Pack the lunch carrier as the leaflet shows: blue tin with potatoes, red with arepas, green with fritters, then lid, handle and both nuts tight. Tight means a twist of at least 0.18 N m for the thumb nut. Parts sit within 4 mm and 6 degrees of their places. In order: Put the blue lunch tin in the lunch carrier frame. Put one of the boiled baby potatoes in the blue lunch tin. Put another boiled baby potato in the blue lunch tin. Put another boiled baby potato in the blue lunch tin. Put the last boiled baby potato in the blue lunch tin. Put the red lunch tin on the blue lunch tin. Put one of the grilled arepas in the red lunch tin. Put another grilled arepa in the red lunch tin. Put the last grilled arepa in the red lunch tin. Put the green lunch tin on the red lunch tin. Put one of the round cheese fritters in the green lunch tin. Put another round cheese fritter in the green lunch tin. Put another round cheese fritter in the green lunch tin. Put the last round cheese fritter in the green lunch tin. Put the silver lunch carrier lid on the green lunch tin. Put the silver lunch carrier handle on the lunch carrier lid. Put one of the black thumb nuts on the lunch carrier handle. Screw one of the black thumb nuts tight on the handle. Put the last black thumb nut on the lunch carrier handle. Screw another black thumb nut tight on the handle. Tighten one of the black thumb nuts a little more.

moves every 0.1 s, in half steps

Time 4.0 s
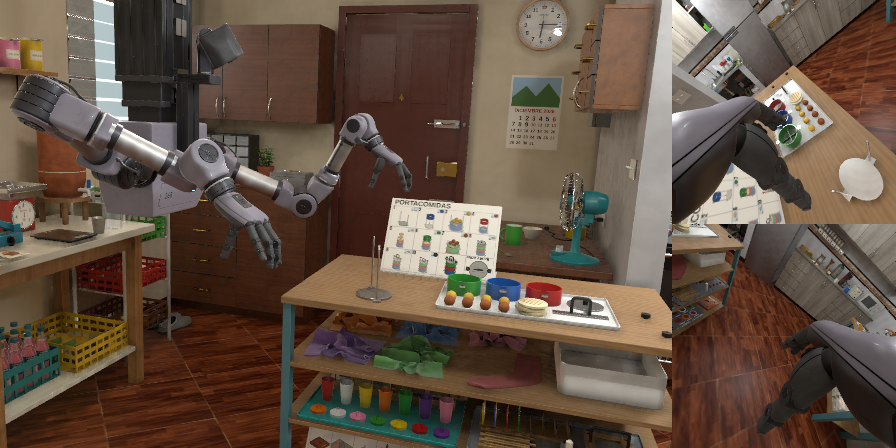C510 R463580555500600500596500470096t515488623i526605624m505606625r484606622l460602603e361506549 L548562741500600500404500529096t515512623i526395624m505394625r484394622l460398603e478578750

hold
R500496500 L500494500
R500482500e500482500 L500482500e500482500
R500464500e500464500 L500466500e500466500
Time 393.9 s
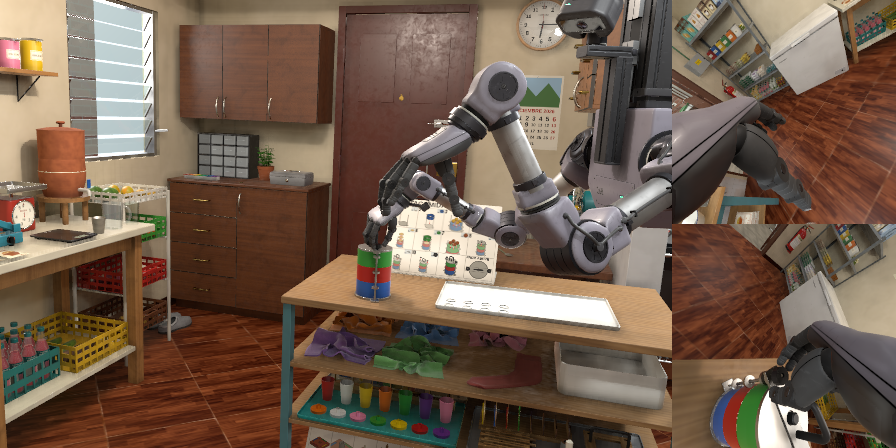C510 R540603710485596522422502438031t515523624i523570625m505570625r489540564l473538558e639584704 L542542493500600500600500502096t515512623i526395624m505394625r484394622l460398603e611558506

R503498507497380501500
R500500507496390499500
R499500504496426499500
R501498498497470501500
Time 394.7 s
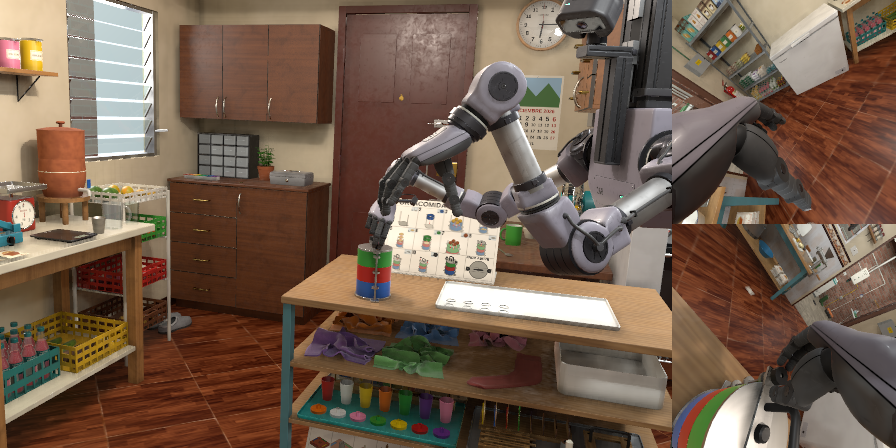C510 R540603710474597503486500401031t515524624i523570625m505570625r489540566l473538559e625572706 L542542493500600500600500502096t515512623i526395624m505394625r484394622l460398603e611558506

Rt500504500i500495500m500495500
R500500500500502500500t500504500m500495500
R500500500500504500500t500504500i500495500m500495500
Rt500504500i500495500m500495500
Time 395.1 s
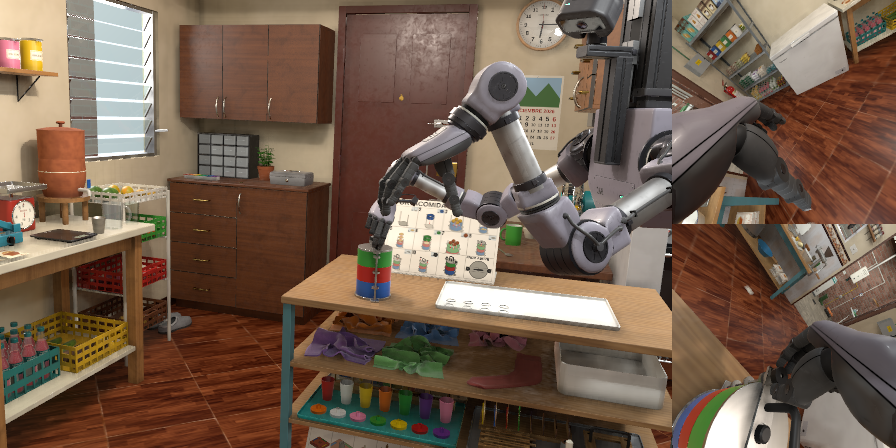C510 R540603710474597504485500401022t515527624i522565625m505565625r489540566l473538559e626572706 L542542493500600500600500502096t515512623i526395624m505394625r484394622l460398603e611558506

R502500501500504500500t501500500i500499500m500499500
R500500500500510500500t501512497i500494498m500495498r500500499l500500499
R498502499501550498500t503524492i499489496m500490495r500500497l500500497
R499500494501592498500t503528489i499486495m500487493
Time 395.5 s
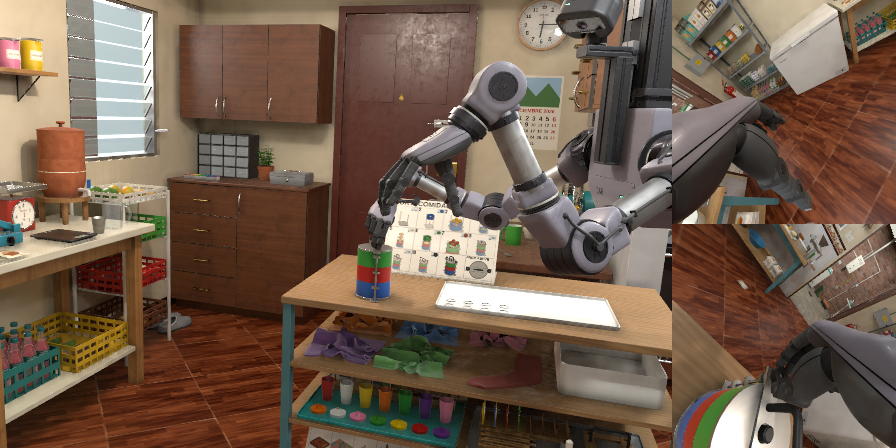C510 R540603711476597508470500405018t515530624i522564625m505563625r489540565l473538558e629575707 L542542493500600500600500502096t515512623i526395624m505394625r484394622l460398603e611558506

R500500493502614501500t503525490r500500497l500500498
R497498493501620503500t503525491i499484495m500486495r500500497l500500498
R495498494501620503500l500500498
R493500495501618503500t504524491m500487495r500500497l500500498
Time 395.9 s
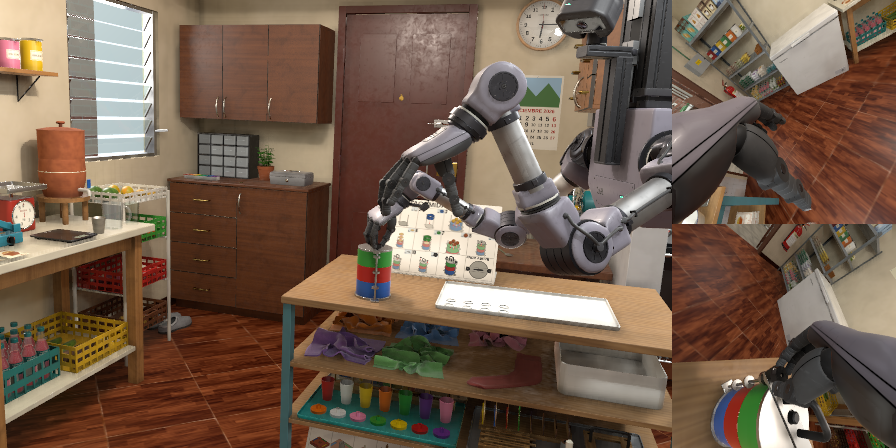C510 R540603710490597523409500458017t514530624i522564625m505562625r489540561l473538555e638588699 L542542493500600500600500502096t515512623i526395624m505394625r484394622l460398603e611558506

R492500497500620500500t504523492i499486496m500488495l500501498
R494498498501618498500t503521493i499488496m500490495r500501497l500501498
R493500500501620498500t503519494m500491496l500501498
R494502501504614498500t502518494i499489496m500492496r500501498l500501498
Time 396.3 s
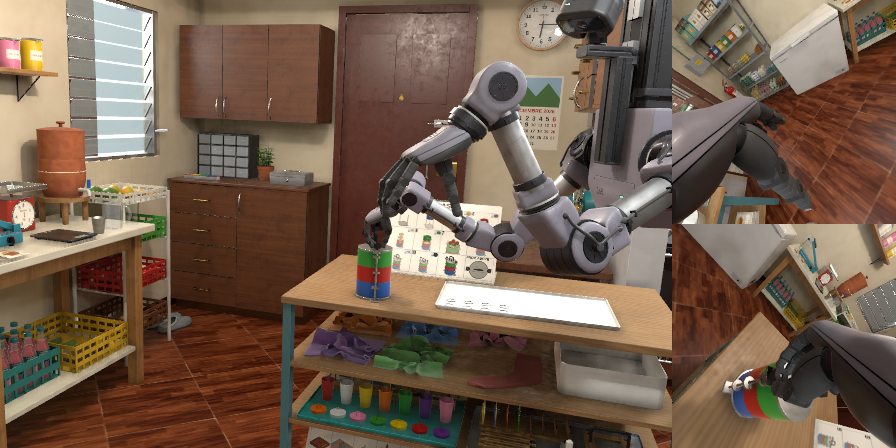C510 R539603710510597522409500541018t515530624i522563625m505562625r488541558l473539552e628591677 L542542493500600500600500502096t515512623i526395624m505394625r484394622l460398603e611558506

R496500499504572498500i499490497r500501499
R498500499504528498500t502518494m500493497r500501499l500501499
Rt503519494m500492497r500501499
Rt503520493i499489496m500491496r500501499
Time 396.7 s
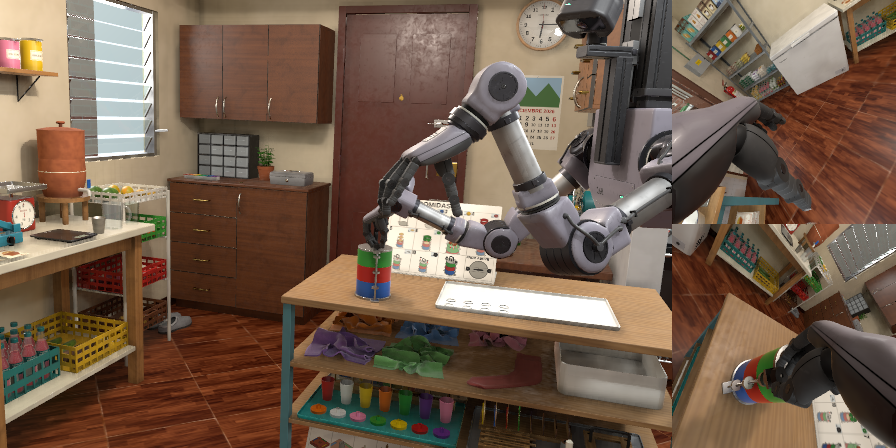C510 R539603710518597519427500568018t514530624i522564625m505562625r488542556l472540551e622588670 L542542493500600500600500502096t515512623i526395624m505394625r484394622l460398603e611558506

R500500500500500500500t502515495i499491497m500493497
Rt501505499i500497499m500498499
R500500500500498500500t500499500i500501500m500501500r500499501
hold
R500500500500490500500i500501500m500501500
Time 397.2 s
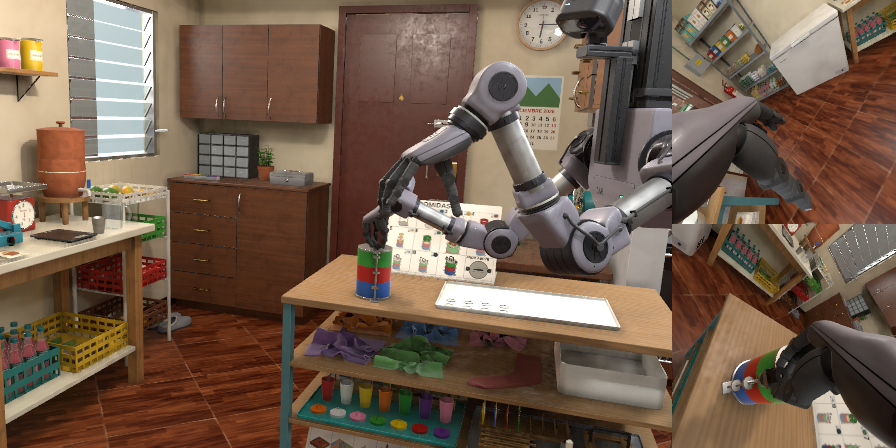C510 R539603710517597519426500567021t514528624i522565625m505564625r488542556l472540551e622588670 L542542493500600500600500502096t515512623i526395624m505394625r484394622l460398603e611558506

R501500498500450500500t500499500i500501500
R506500499500408500500t500497500i500503500m500503500
R508500498500386500500t500495500i500504500m500506500r500499503l500499503
R508498498500378500500t501497500r500499505l501498505
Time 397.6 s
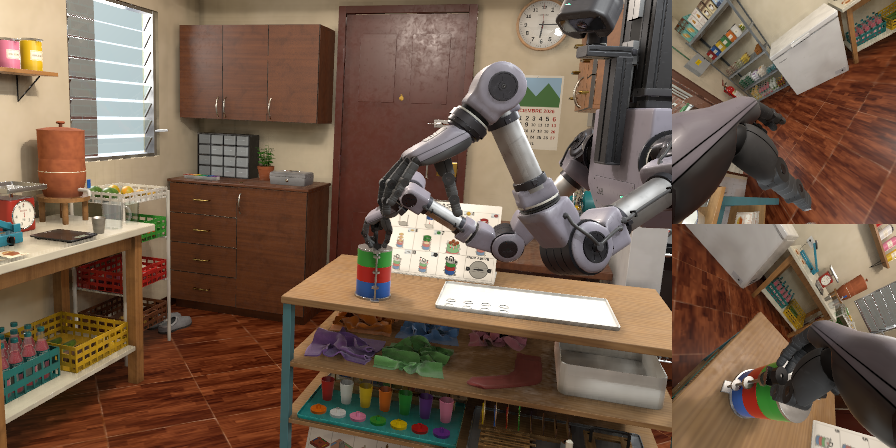C510 R539603710506596526402500519028t514525624i522568625m505567625r488541557l472540551e631592681 L542542493500600500600500502096t515512623i526395624m505394625r484394622l460398603e611558506

R507498500499378502500i500502500m500503500r500499505l501498506
R508498503497380501500r500499506l500499505
R507498505497380501500
R504496505497378501500r500500503l500500502
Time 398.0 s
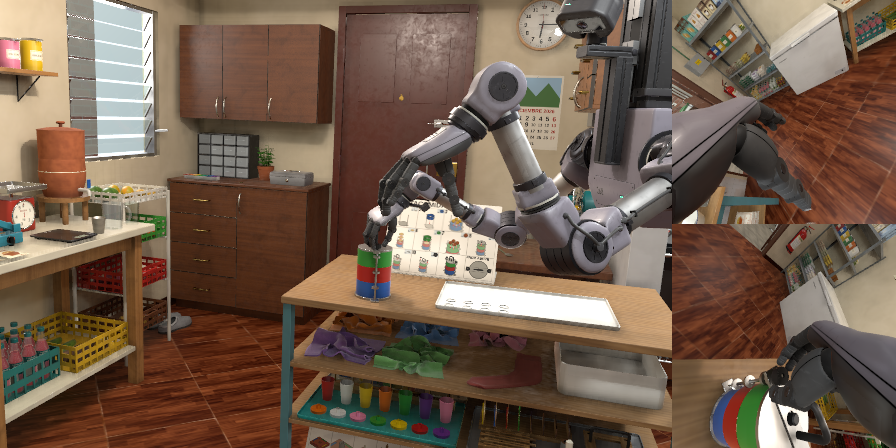C510 R540603710484596522422502437031t515523624i523570625m505570625r489540565l473538558e639584704 L542542493500600500600500502096t515512623i526395624m505394625r484394622l460398603e611558506

R502498508496380499500
R502500508496386499500
R501498503496426502500
R501498498497470501500
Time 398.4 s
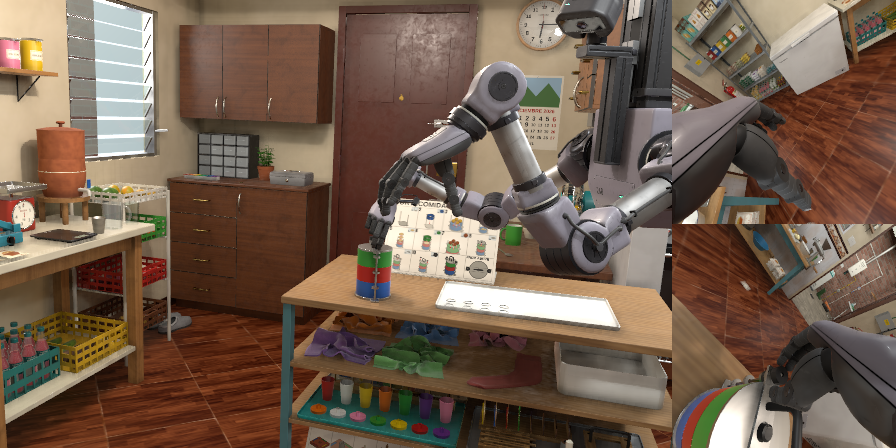C510 R540603711474596504484500401031t515523624i523570625m505570625r489540566l473538559e627573706 L542542493500600500600500502096t515512623i526395624m505394625r484394622l460398603e611558506

hold
hold
Rt500501500i500498500m500498500
R500502500500502500500t500504500i500495500m500495500
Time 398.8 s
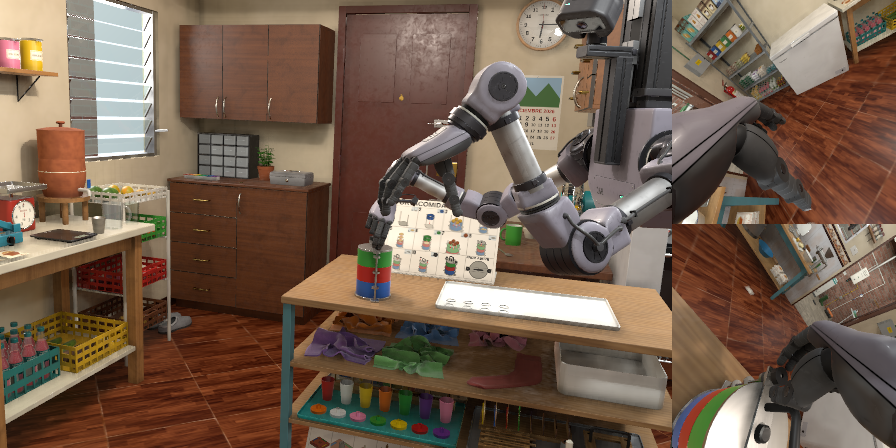C510 R540603710474597503486500401031t515523624i522569625m505570625r489540566l473538559e626572706 L542542493500600500600500502096t515512623i526395624m505394625r484394622l460398603e611558506

Rt500508500m500495500
R500500500500504500500t500504500i500495500m500495500
Rt500503500i500495500m500495500
R500500500500510500500t500507498i500496499m500496498r500500499
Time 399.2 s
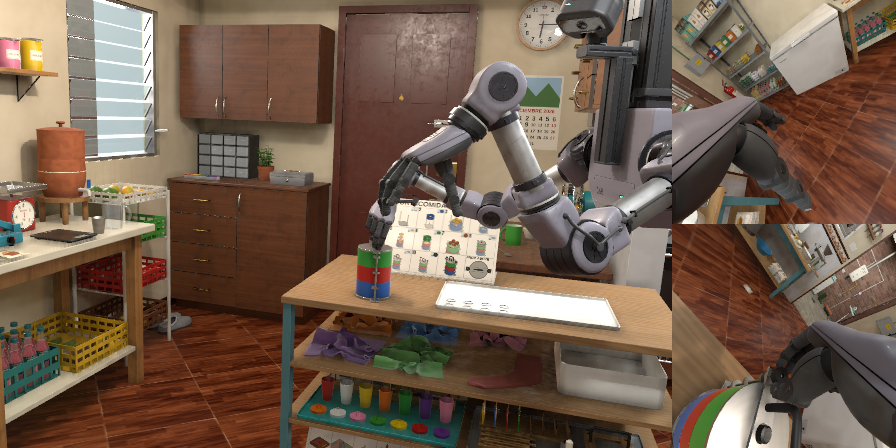C510 R540603710474597504484500401021t515528624i522564626m505564626r489540566l473538559e626573706 L542542493500600500600500502096t515512623i526395624m505394625r484394622l460398603e611558506

R498500499501550498500t501517495i499493497m500493496r500500497l500500497
R498500496501592498500t502522492i499491496m500491495
R497498493500614500500i499489496m500490496r500500497
R495498494501620503500t503524491i499487496m500487495r500500497l500500498
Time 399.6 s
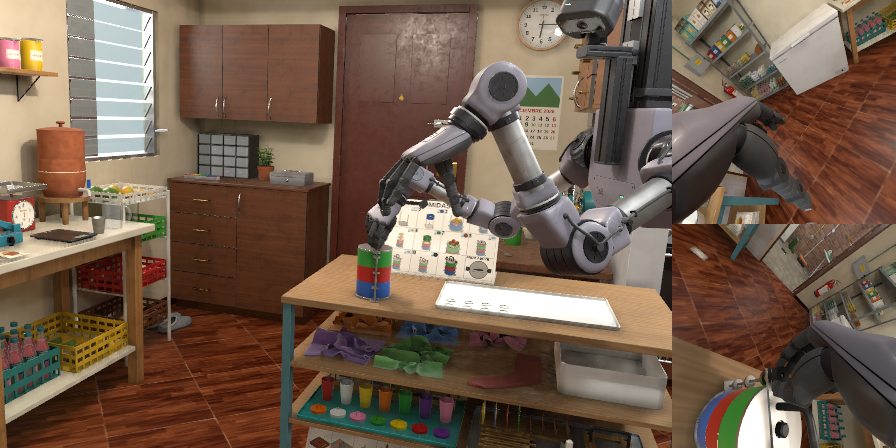C510 R540603710482597517434501424018t515531623i522564625m505564625r489540563l473538556e637581706 L542542493500600500600500502096t515512623i526395624m505394625r484394622l460398603e611558506

R493498495501618503500t503527489i499484495m500485494l500500498
R493498495501620503500r500500497l500500498
R492498497500620500500t503529489i499484495m500485494l500501498
R491498499501620498500t503527489i499485495r500501497l500501498
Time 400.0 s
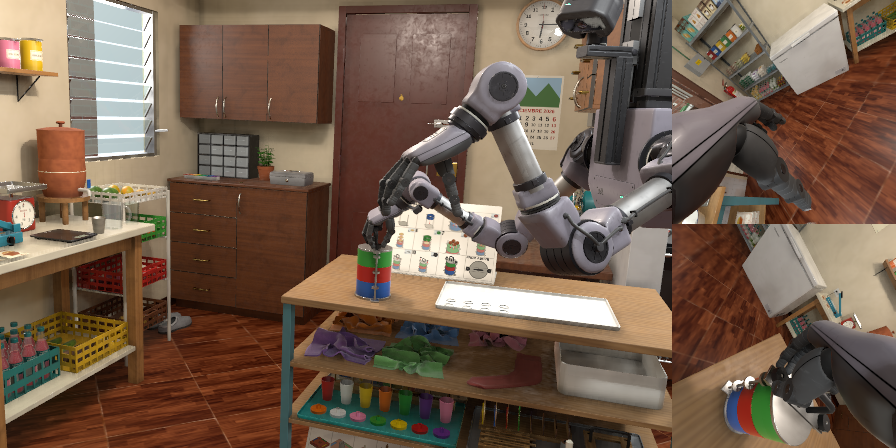C510 R540603710500597524400500500017t515531624i522563625m505563625r489540559l473538554e635592687 L542542493500600500600500502096t515512623i526395624m505394625r484394622l460398603e611558506

R492498502502620497500t503526490i499486495m500486494l500501498
R493500503504612498500t503524491i499488496m500488495r500501498l500501498
R496500502504570498500t503522492i499489496m500489495r500501499
R499498502503530499500t503521493i499490497m500490496r500501499l500501499
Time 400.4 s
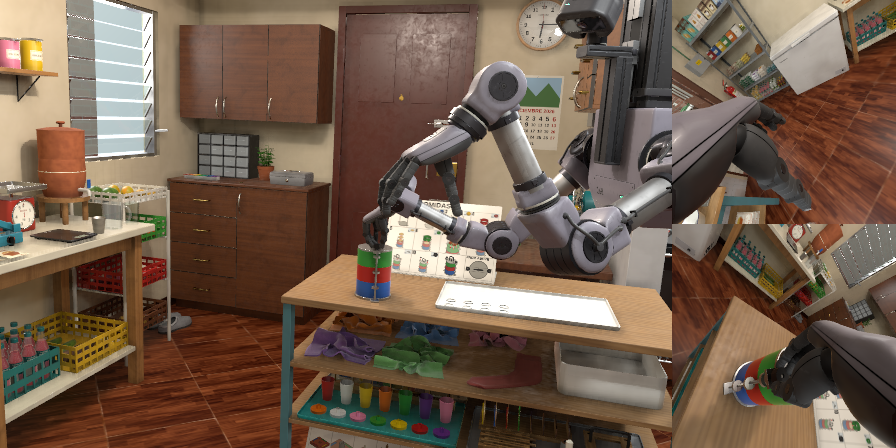C510 R539603710517597519425500566017t515530624i522563625m505563625r488542556l472540551e622588671 L542542493500600500600500502096t515512623i526395624m505394625r484394622l460398603e611558506

Rt503520493r500501499
R501500503501500498500t502519494
Ri499490497
Rt501514496i499493498m500493497
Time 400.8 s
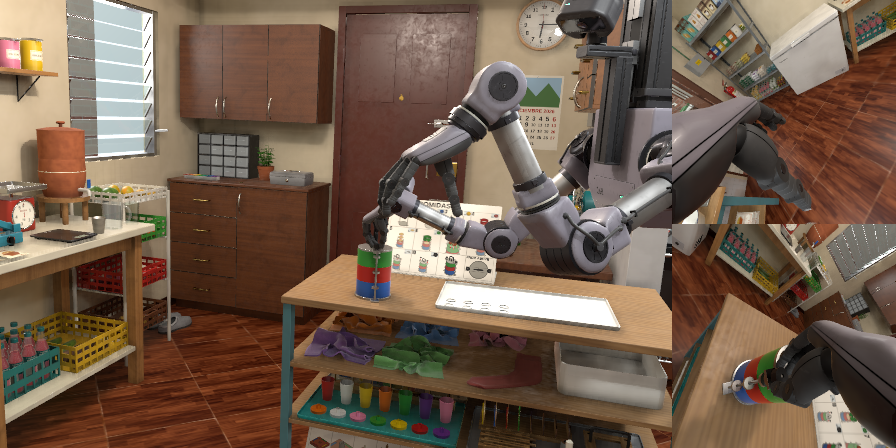C510 R539603710517597519427500568018t515529624i522563625m505563625r488543556l472540551e622588670 L542542493500600500600500502096t515512623i526395624m505394625r484394622l460398603e611558506

Rt501505498i500498499m500498499
R500500500500498500500t500501500i500501500m500501500
R500500500500496500500t500500499
R502500501500488500500t500500499i500501500m500501500
R503500499498450499500t500500499i500501500m500501500
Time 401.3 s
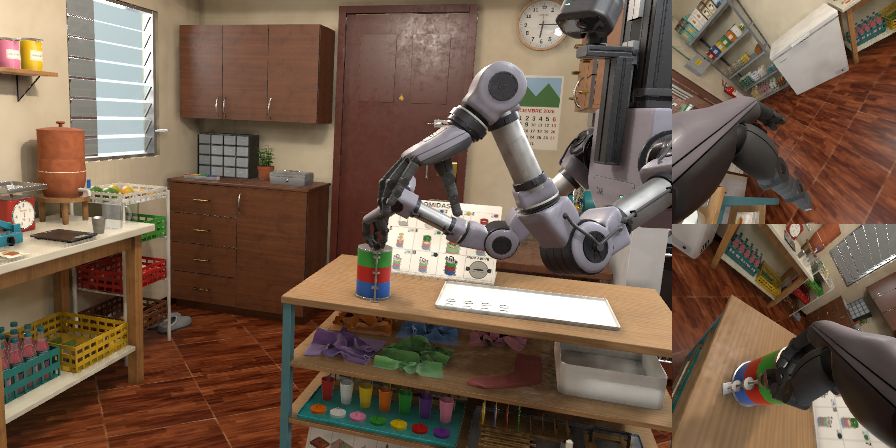C510 R539603710516597520422500562022t515527623i522565625m505565625r488543556l472540551e623588671 L542542493500600500600500502096t515512623i526395624m505394625r484394622l460398603e611558506

R507500497499408497500t500498500i500503500m500503500
R508498498500386500500t500496501i500505500m500505500r500499503l500499502
R508498498499380502500r500499505l500499504
R507500500499378502500r500499506l500499504
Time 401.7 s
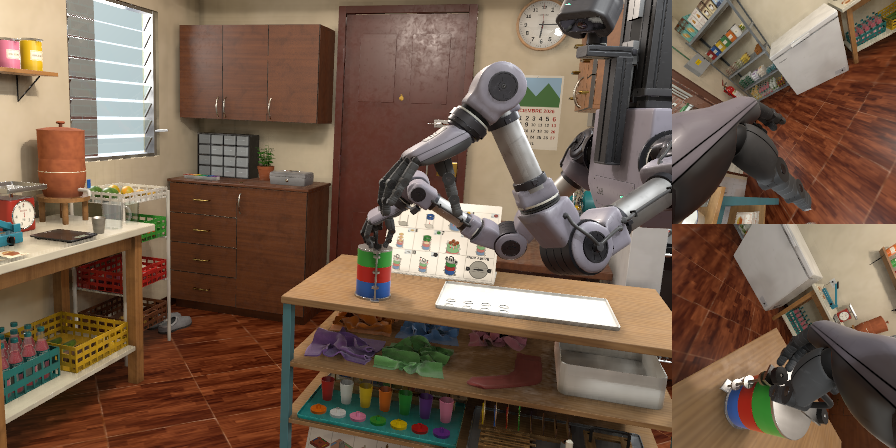C510 R540603710497596527401501487030t515524624i522569625m505570625r488542559l473539554e635592687 L542542493500600500600500502096t515512623i526395624m505394625r484394622l460398603e611558506

R506500502497380501500r500499506l500499505
R507498505497378501500r500499505l500499504
R504496505497378501500l500499503
R503498507497378501500r500499502l500499502
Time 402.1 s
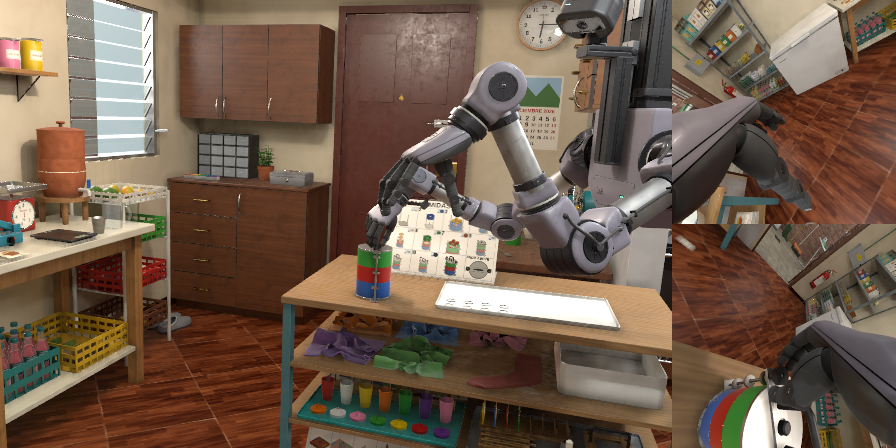C510 R540603710479596516446502416031t515523624i523570625m505570625r489540565l473538559e637581706 L542542493500600500600500502096t515512623i526395624m505394625r484394622l460398603e611558506

R500500507496386499500t500501500
R501498503496426499500
hold
hold
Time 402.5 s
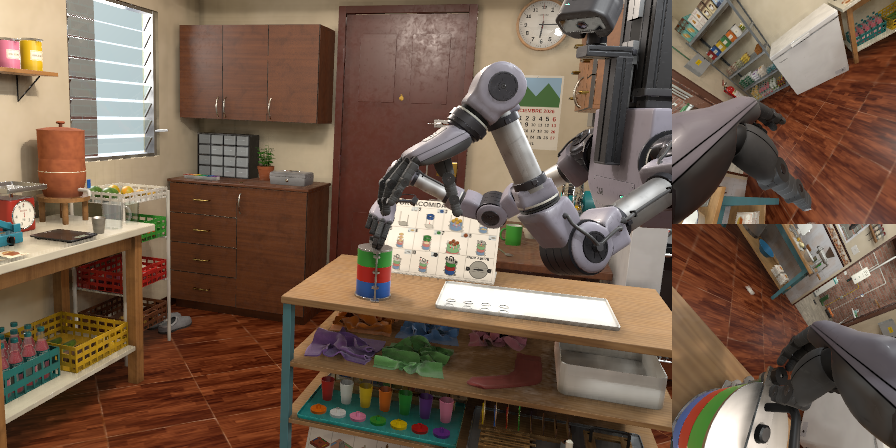C510 R540603710474597504486500401031t516524624i523570625m505570625r489540566l473537559e626572706 L542542493500600500600500502096t515512623i526395624m505394625r484394622l460398603e611558506

hold
Rt499501500i500498500m500498500
R500502500500502500500t499505500i500495500m500495500
Rt500505500m500495500
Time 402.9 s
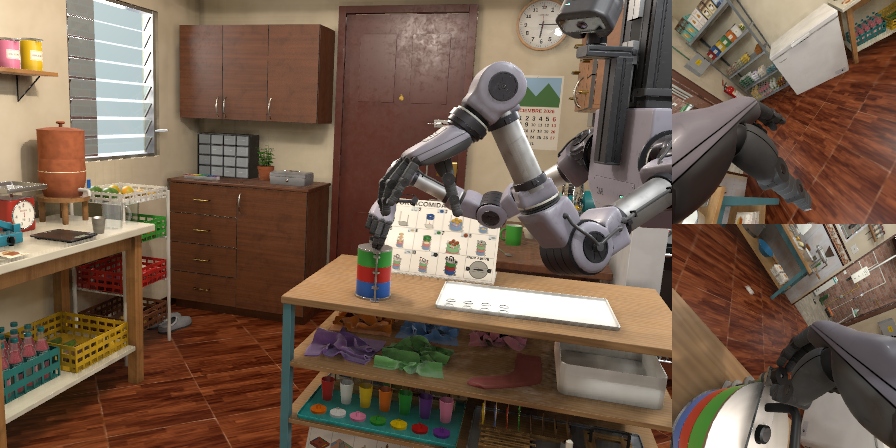C510 R540603710475597504485500401025t515527624i522567625m505567625r489540566l473537559e626572706 L542542493500600500600500502096t515512623i526395624m505394625r484394622l460398603e611558506

R502500501500504500500t500505500i500495500m500495500
Rt500504500i500495500m500495500
R500500500500510500500t501506498i500497499m500497498
R498500499500550500500t502518494i499492497m500491496r500501498l500500498
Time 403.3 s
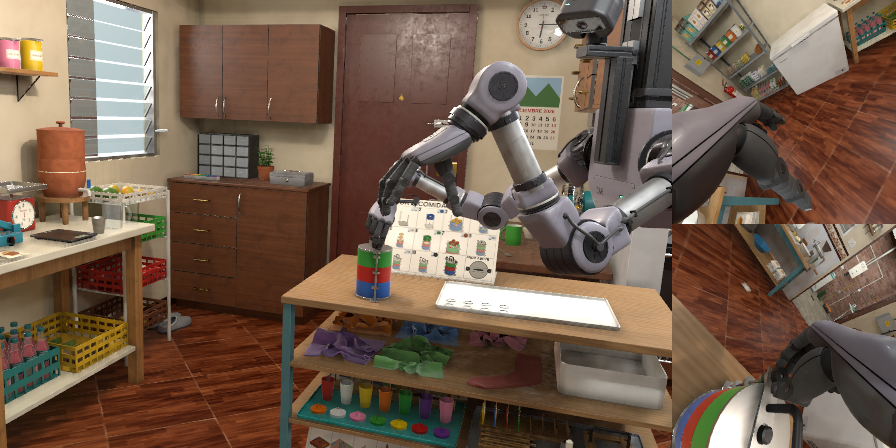C510 R540603710475597506478500402020t515529624i522565625m505565625r489540566l473537559e627573706 L542542493500600500600500502096t515512623i526395624m505394625r484394622l460398603e611558506

R498500496500592500500t503528489i499487495m500487493r500500497
R497498493500614500500t502525490i499486495r500500497l500500497
R495498494499618502500t503526490i499485495m500485494r500500497
R495498494501620503500r500500497l500500498
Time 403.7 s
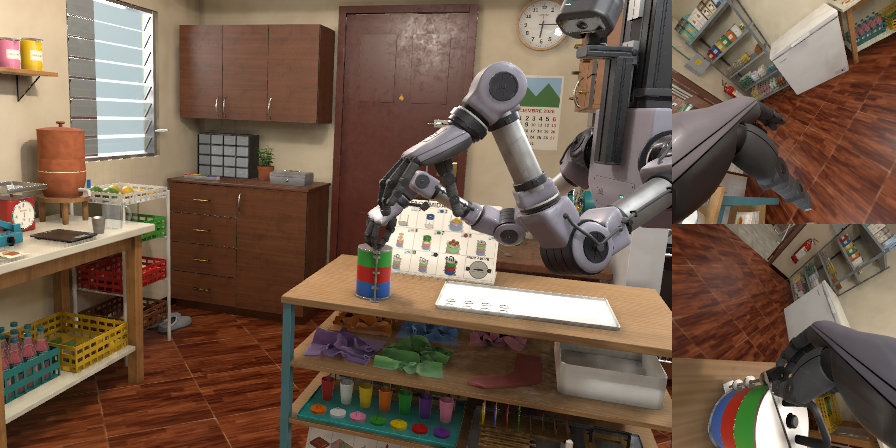C510 R540603710487597521414500449017t515531624i522564625m505564625r489540562l473537556e639584704 L542542493500600500600500502096t515512623i526395624m505394625r484394622l460398603e611558506

R493498495502618501500r500500497l500500498
R492498497502620501500t503525490m500486494r500500497l500500498
R491498499503622499500t503524491i499487496m500487494r500501497l500501498
R492498502503620499500t503523492m500488495l500501498
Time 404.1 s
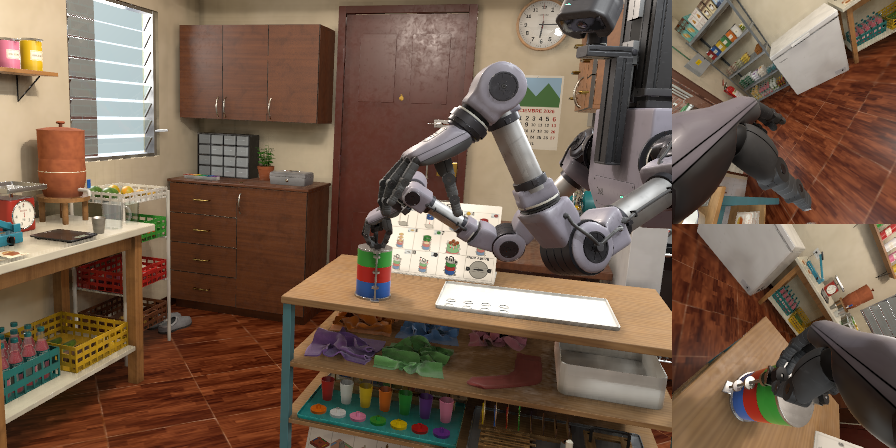C510 R539603710508597523405500531018t515531624i522564625m505564625r488541558l473538554e631592681 L542542493500600500600500502096t515512623i526395624m505394625r484394622l460398603e611558506

R493500503503610499500i499488496r500501498l500501498
R496498502503574499500t503522492m500489495r500501499
Ri499489497r500501499l500501499
Rt503521493i499490497m500489496r500501499l500501499
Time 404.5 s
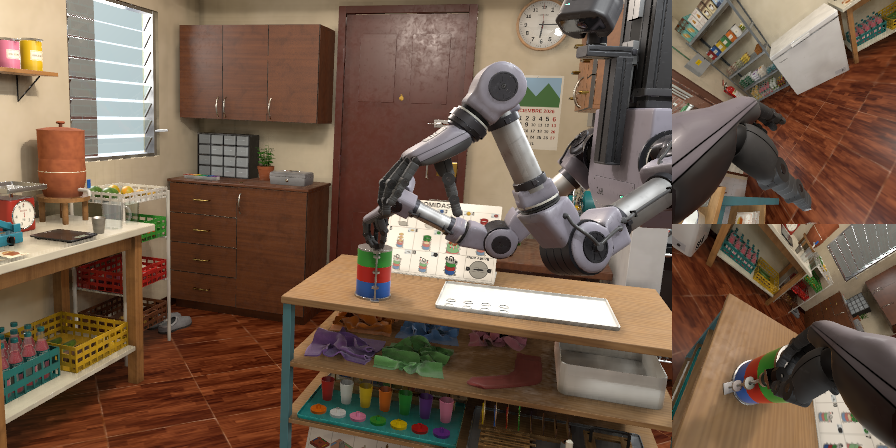C510 R539603710517597518427500568018t515531624i522564625m505564625r488542556l473539552e622588670 L542542493500600500600500502096t515512623i526395624m505394625r484394622l460398603e611558506

Rm500490496r500501499l500501499
R499500502501500498500t502516495i499492498m500492497
Rt500505499i500497500m500497499
R500500500500498500500t500500499i500501500m500500499r500499501l500499501
R500500500500496500500t500500499m500501500
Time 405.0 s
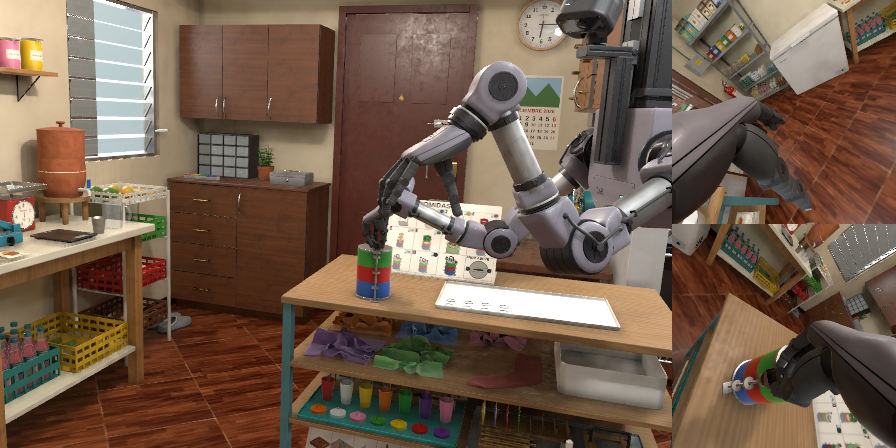C510 R539603710517597519426500568020t515529624i522564626m505565625r488542556l472539551e622588670 L542542493500600500600500502096t515512623i526395624m505394625r484394622l460398603e611558506

R502500501500490500500t500500499i500501500
R503498499500452500500i500501500m500501500
R506498499500408500500t500498501i500503500m500503500
R508500498500384500500t500495501i500504500m500504500r500499503l500500502
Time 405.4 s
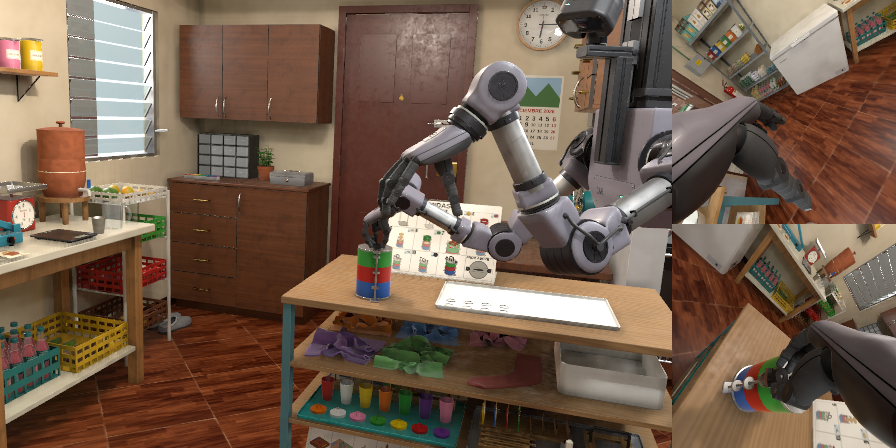C510 R539603710510597524408500539024t515527624i522566625m505566625r488542557l473539552e628591676 L542542493500600500600500502096t515512623i526395624m505394625r484394622l460398603e611558506

R508500498500380500500r500499505l500499505
R507500500499380502500m500502500r500499506
R508498503497376501500t500499500r500499506l500499504
R507498505497378501500l500500503
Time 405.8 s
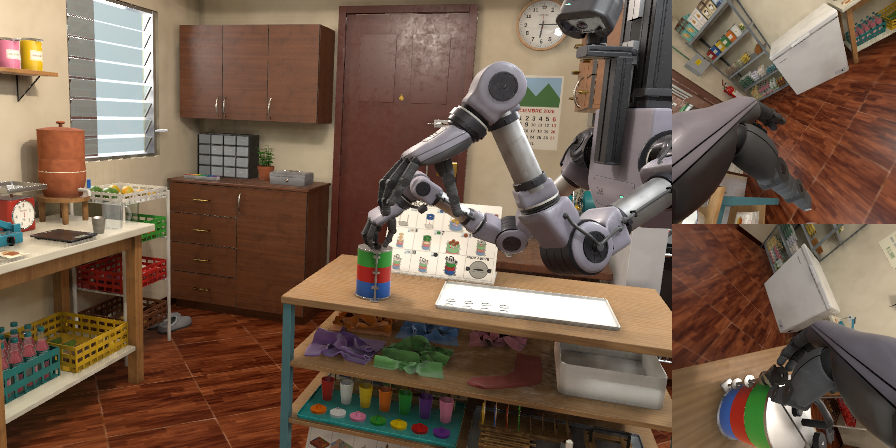C510 R540603710490596525410501456031t515523625i522569625m505570625r489540563l473538557e639588699 L542542493500600500600500502096t515512623i526395624m505394625r484394622l460398603e611558506

R504496505497378501500t500501500
R503498507496380499500r500500501
R500498507496388499500
R501498503494426501500
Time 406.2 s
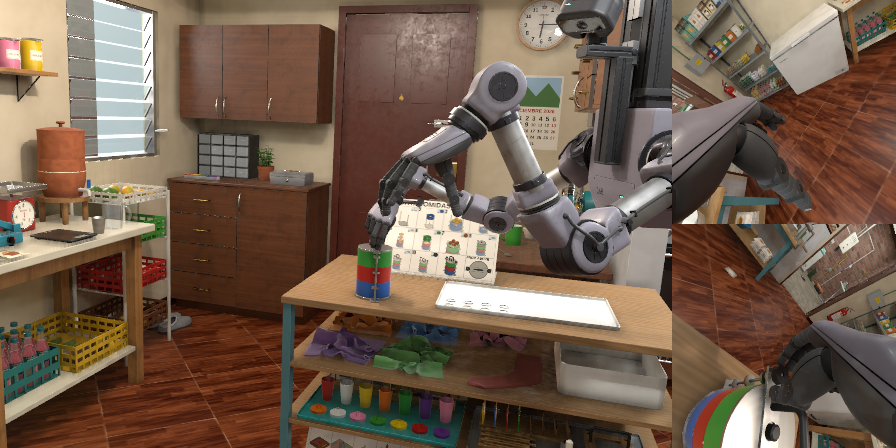C510 R540603711475597508474501404031t515524625i522569625m505570625r489540566l473538559e629575707 L542542493500600500600500502096t515512623i526395624m505394625r484394622l460398603e611558506

hold
hold
hold
hold
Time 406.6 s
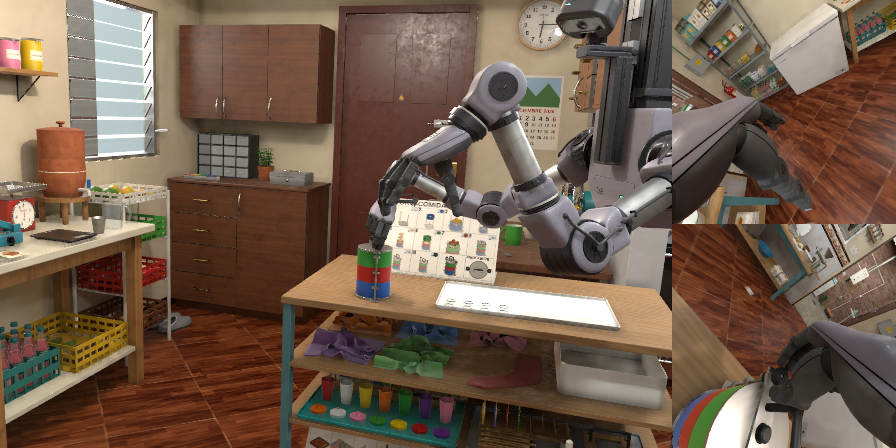C510 R540603710474597503486499401030t515524625i522569625m505570625r489540566l473538559e626572706 L542542493500600500600500502096t515512623i526395624m505394625r484394622l460398603e611558506

hold
Rt500504500i500496500m500496500
R500502500500502500500t500506500i499495500m500495500
Ri499494500m500495500
R500500500501502498500t500505500i499494500m500495500
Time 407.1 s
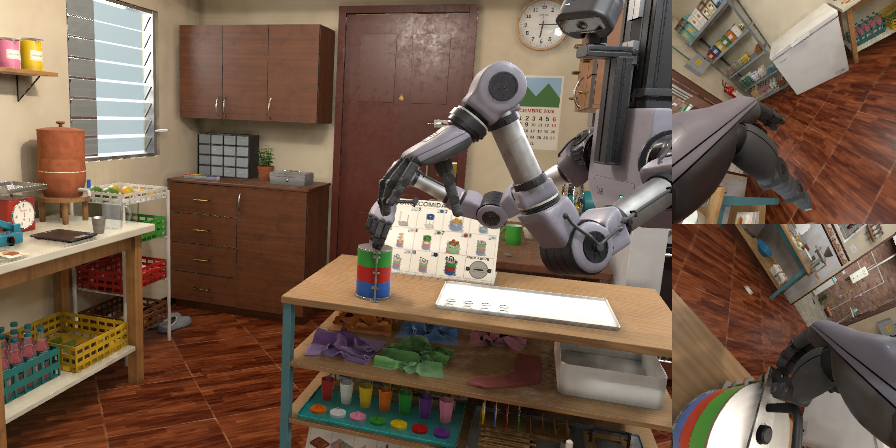C510 R540603710474597503485499401022t515528625i522565626m505565626r489540566l473538559e626572706 L542542493500600500600500502096t515512623i526395624m505394625r484394622l460398603e611558506

R500500500501504498500t501506498i500496499m500497499
R500500500502512501500t502518494i499491497m500492496r500501498l500500498
R498500499502550501500t503528489i499487495m500488494r500500497
R499498494500592500500t503525491m500489495r500500497l500500497
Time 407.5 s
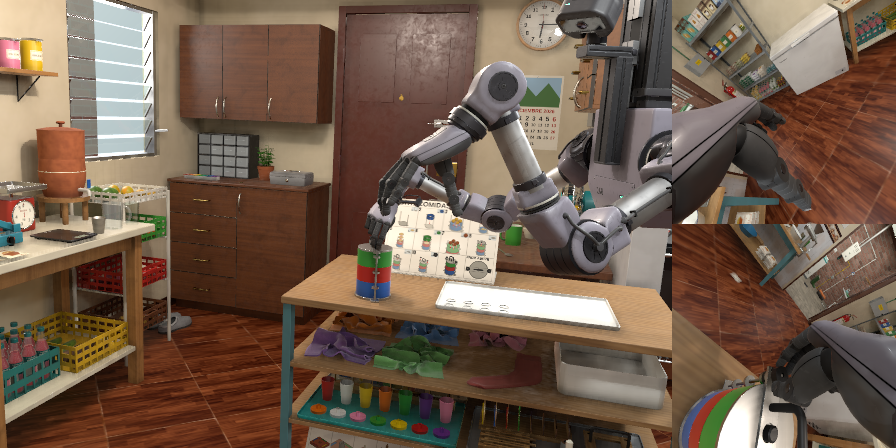C510 R540603710477597511461501408018t515531624i522565626m505563625r489540563l473538557e630575707 L542542493500600500600500502096t515512623i526395624m505394625r484394622l460398603e611558506

R497498493500614500500t502520493i499488496m500491496r500500497
R495498494499616502500t504522492i499487496m500490496r500500497l500500498
R493498495501618503500r500500497l500500498
R493498495502620501500m500491496r500501497l500500498
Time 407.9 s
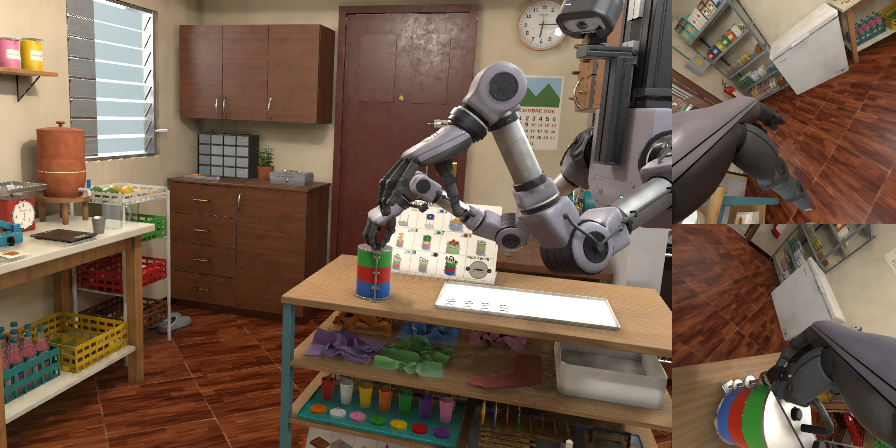C510 R540603710492597524405500468018t515531624i522564625m505563625r489540560l473538554e639587699 L542542493500600500600500502096t515512623i526395624m505394625r484394622l460398603e611558506

R492498497502620501500r500501497l500501498
R491498499502618501500
R493498500503622499500t503521493i499488496m500492497r500501498l500501498
R493498503504612498500
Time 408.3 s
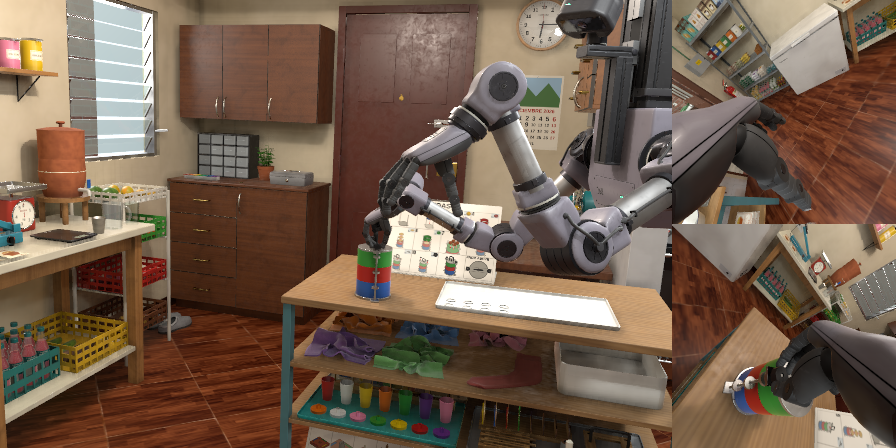C510 R539603710513597521414500551018t515531624i522564625m505563625r488542557l473539552e628591677 L542542493500600500600500502096t515512623i526395624m505394625r484394622l460398603e611558506

R494498501504574498500
Rr500501499l500501499
hold
R499498502501500498500t502514496i499492498m500496499
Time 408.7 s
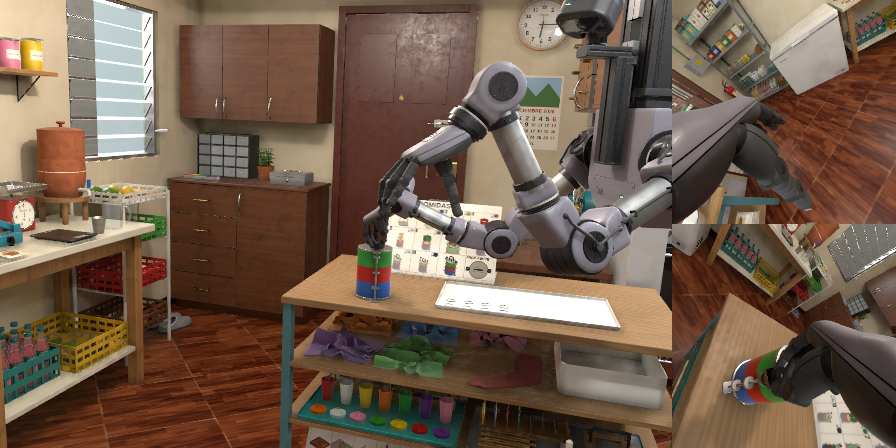C510 R539603710517597519427500568018t515530624i522564625m505563625r488543556l472540551e622588670 L542542493500600500600500502096t515512623i526395624m505394625r484394622l460398603e611558506

hold
Rt502511497i500494498m500497499
Rt501504499i500498499m500499499
R500500500500498500500t500500499i500500499m500500499
Rt499500500i500501500
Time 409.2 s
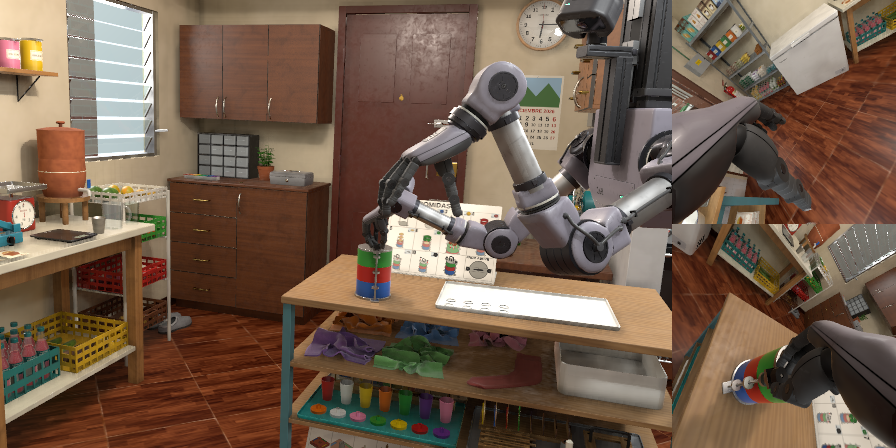C510 R539603710518597519426500567021t515528624i522565625m505564625r488543555l472540551e622588670 L542542493500600500600500502096t515512623i526395624m505394625r484394622l460398603e611558506

R500500500500490500500t499500500m500501500
R501498498500450500500t500499500i500501500m500501500
R507500497500408500500t500498500i500503500m500503500
R508500498500386500500t501496500i500504500m500505500r500499503l500499502
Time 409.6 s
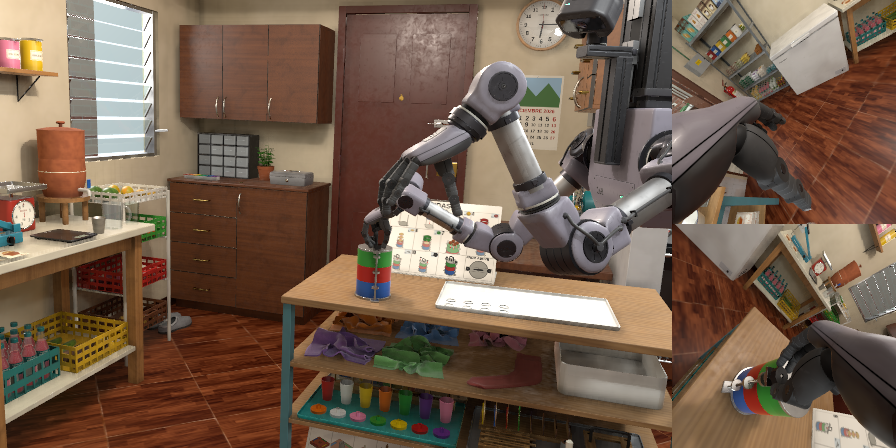C510 R539603710508596525405500530025t514526624i522568625m505566625r488543556l472540551e628591676 L542542493500600500600500502096t515512623i526395624m505394625r484394622l460398603e611558506

R508498498499378502500r500499505l501498505
R507498500497378501500r500499505l501498506
R508500503497376501500r500499506l500499505
R507498505497378501500r500499505l500500503
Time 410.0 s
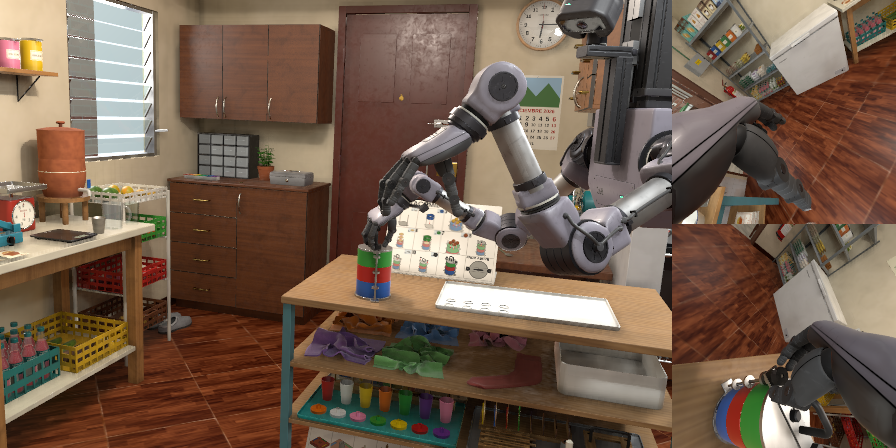C510 R540603710487596523416501446031t515523624i523570625m505570625r489541563l473538558e638588699 L542542493500600500600500502096t515512623i526395624m505394625r484394622l460398603e611558506

R504498505497382501500r500499504l500500502
R503498507497380501500
R502500508496386499500l500500501
R502498504496424499500
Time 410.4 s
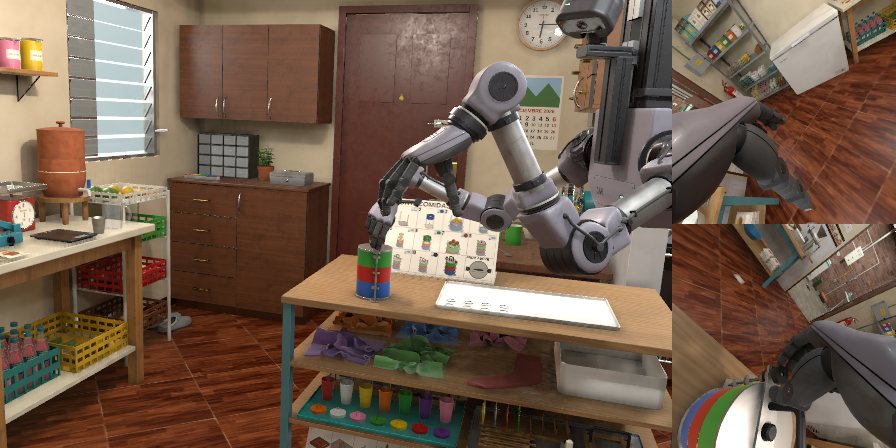C510 R540603711474597506480500402031t515523624i523570625m505570625r489540566l473538559e629575707 L542542493500600500600500502096t515512623i526395624m505394625r484394622l460398603e611558506

hold
R501502498498494499500
hold
hold
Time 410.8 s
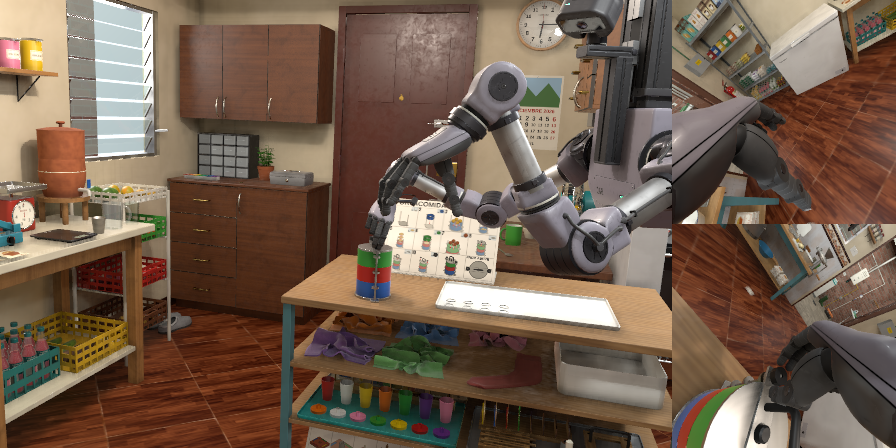C510 R540603710474597503486499401031t515523624i523570625m505570625r489540566l473538559e625572706 L542542493500600500600500502096t515512623i526395624m505394625r484394622l460398603e611558506

R502502501t500502500i500499500m500499500
R502502501500502500500t500505500i500496500m500496500
R500502500500504500500m500492500
R500500500t500505500i500496500m500496500
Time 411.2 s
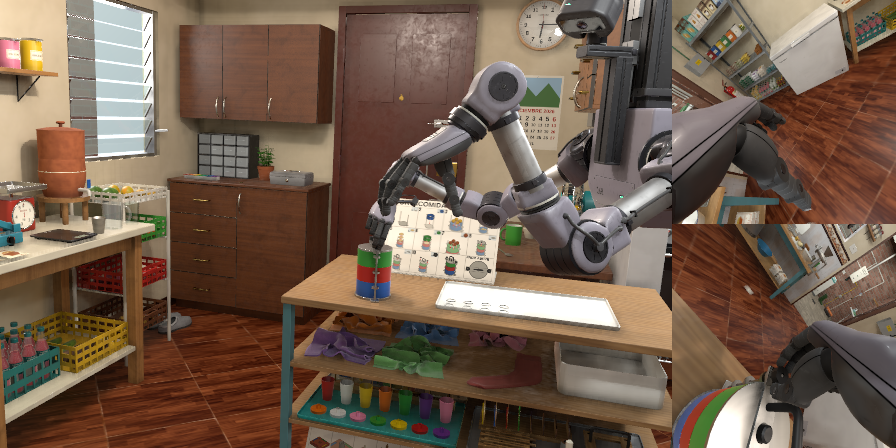C510 R540603710474597503485499401023t515527624i522566625m505565625r489540566l473538559e626572706 L542542493500600500600500502096t515512623i526395624m505394625r484394622l460398603e611558506

R500498500500504500500t500504500i500496500m500496500
R500498500500512500500t500499500i500496500m500501500
R499500497501550498500t500506498i500498499m500497499
R499500494501590498500t501519494i499492497m500491496r500500498l500500498
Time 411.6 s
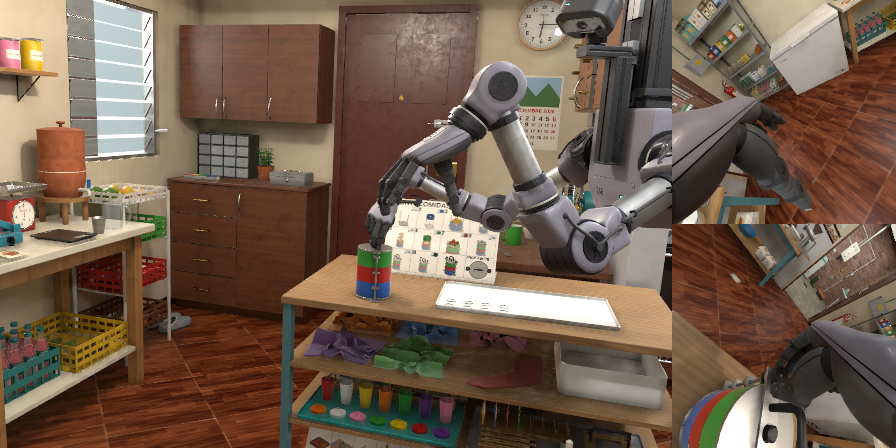C510 R540603710477597510461501408020t515529624i522565625m505565625r489540565l473538559e630575707 L542542493500600500600500502096t515512623i526395624m505394625r484394622l460398603e611558506

R497500493502612501500t503527490i499487496m500487495r500500497
R495498494501618503500t504529488i499485495m500485493l500500497
R493498495501620503500i499485495r500500497
R492498497499622502500t503528489i499485495m500485494r500500497l500500498
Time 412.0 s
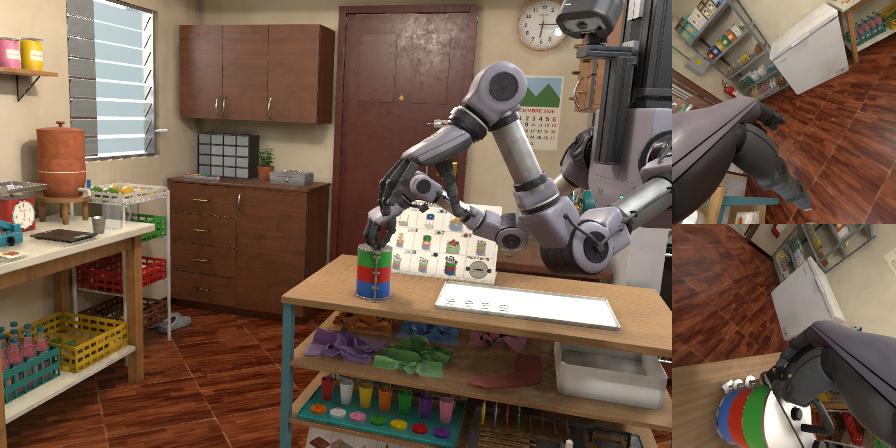C510 R540603710492597524406500467017t515531624i522564625m505564625r489540562l473538556e639588699 L542542493500600500600500502096t515512623i526395624m505394625r484394622l460398603e611558506

R491498499500620500500t503527489l500500498
R491498499503622499500t503526490i499486495m500486494r500501497l500500498
R492500502504622498500t503524491i499488496m500487495l500501498
R492500504504614498500t502523492m500488495r500501497l500501498
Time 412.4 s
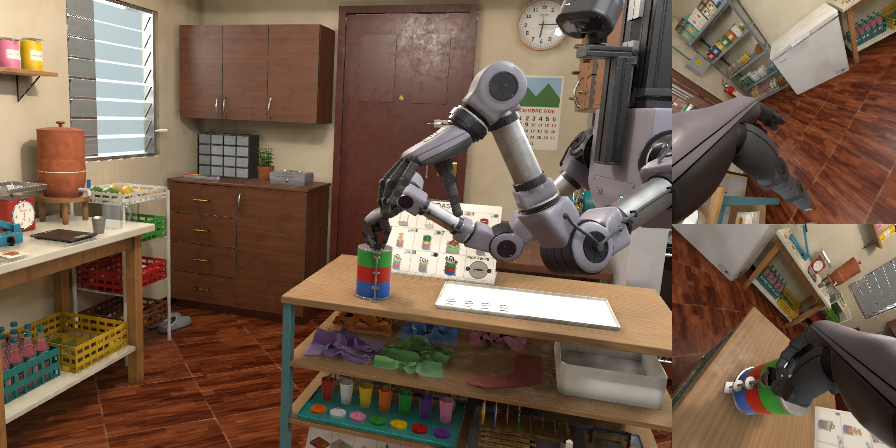C510 R539603710513597521414500551017t515531624i522563625m505563625r488541558l473538554e628591676 L542542493500600500600500502096t515512623i526395624m505394625r484394622l460398603e611558506

R495500504504572498500t502522492i499490496m500489495l500501498
Rt502521493i499490497m500490496r500501498l500501498
Ri499491498
R501500503501500498500r500501499l500501499
